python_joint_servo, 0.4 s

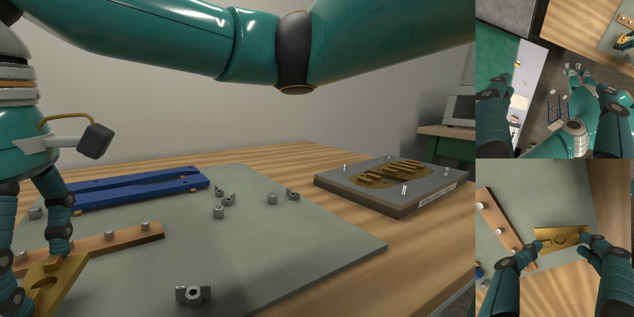R joints 80 40 -61 102 79 -98 -67, 437 -67 914, 0 -1 -100, -80 60 -1, 56, tips 0 -28 149, 12 46 148, -12 43 146. L joints 169 87 -118 93 -48 115 -52, 327 330 1318, 0 0 -100, 0 -100 0, 126, tips 0 75 145, 12 -74 147, -12 -74 147. Torso joints 471. Base. Head -46 16. Camera 173 -67 1069, 67 -69 -28, -72 -70 0
right.servo_j([1.404, 0.697, -1.057, 1.789, 1.377, -1.711, -1.170])
right.gripper.move(0.056)
right.move_thumb(0.000, -0.028, 0.149)
right.move_index(0.012, 0.046, 0.148)
right.move_middle(-0.012, 0.043, 0.146)
left.servo_j([2.956, 1.515, -2.067, 1.629, -0.834, 2.013, -0.912])
left.gripper.move(0.126)
left.move_thumb(0.000, 0.075, 0.145)
left.move_index(0.012, -0.074, 0.147)
left.move_middle(-0.012, -0.074, 0.147)
torso.move(0.471)
base.move(0.000, 0.000, 0.000)
head.move(-0.799, 0.280)

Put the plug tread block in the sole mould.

right.servo_j([1.342, 0.898, -0.968, 1.952, 1.451, -1.739, -0.911])
right.gripper.move(0.041)
right.move_thumb(0.000, -0.015, 0.147)
right.move_index(0.012, 0.028, 0.147)
right.move_middle(-0.012, 0.044, 0.146)
left.servo_j([2.956, 1.515, -2.067, 1.630, -0.833, 2.013, -0.911])
